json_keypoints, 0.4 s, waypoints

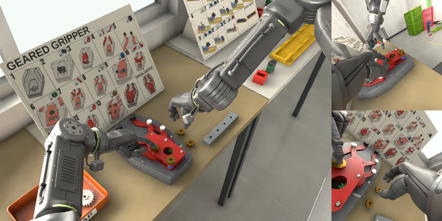R 489 -161 80, -1 0 -100, 97 -25 -1, 28, tips 12 19 105, 20 60 105, 5 60 105, -9 33 55, -18 32 50. L 514 2 65, -32 -17 -93, 14 97 -22, 0, tips 27 -65 79, 24 -92 102, 4 -33 54, -8 -31 50, -19 -31 46. Base. Camera 199 316 701, 40 -56 -72, -80 -59 1
{"right": {"points": [489.9, -161.0, 200.2, 465.7, -154.9, 80.3, 512.6, -166.9, 80.0], "thumb": [12.2, 18.9, 104.7], "index": [19.7, 59.7, 105.3], "middle": [5.3, 60.0, 105.0], "ring": [-8.5, 33.4, 55.3], "little": [-18.1, 32.4, 49.8]}, "left": {"points": [551.6, 21.8, 177.5, 515.1, 11.2, 63.2, 512.3, -8.1, 67.6], "thumb": [27.1, -65.3, 79.5], "index": [24.3, -92.2, 101.6], "middle": [4.3, -33.5, 53.8], "ring": [-8.3, -31.2, 49.5], "little": [-18.6, -31.3, 45.8]}, "base": [0.0, 0.0, 0.000]}

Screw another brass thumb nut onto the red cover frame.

{"right": {"points": [497.9, -180.8, 154.4, 473.4, -179.1, 34.5, 521.3, -184.3, 34.3], "thumb": [12.3, 18.9, 104.7], "index": [19.9, 59.2, 105.2], "middle": [5.3, 59.9, 105.0], "ring": [-8.6, 33.4, 55.3], "little": [-17.8, 32.4, 49.7]}, "left": {"points": [551.5, 20.4, 173.7, 515.3, 11.8, 59.2, 512.5, -7.6, 63.3], "thumb": [27.0, -65.2, 79.4], "index": [20.3, -81.2, 105.6], "middle": [4.2, -33.5, 53.7], "ring": [-8.4, -31.6, 48.8], "little": [-18.0, -31.1, 46.1]}, "base": [0.1, -0.1, 0.000]}
